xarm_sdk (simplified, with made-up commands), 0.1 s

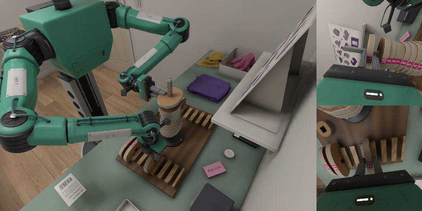R 638 -182 95, 0 0 -100, 100 -1 0, 24. L 587 -12 284, 100 -1 0, 0 0 -100, 15. Base. Camera 931 -480 776, -46 57 -69, 82 57 -7
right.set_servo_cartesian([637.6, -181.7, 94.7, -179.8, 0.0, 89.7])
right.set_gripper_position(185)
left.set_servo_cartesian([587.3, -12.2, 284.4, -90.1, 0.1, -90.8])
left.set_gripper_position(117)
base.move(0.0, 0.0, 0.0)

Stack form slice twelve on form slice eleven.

right.set_servo_cartesian([637.6, -182.2, 94.9, -179.8, 0.0, 89.7])
left.set_servo_cartesian([586.4, -12.4, 273.6, -90.2, 0.1, -90.8])
left.set_gripper_position(61)
base.move(-0.1, 0.1, 0.0)
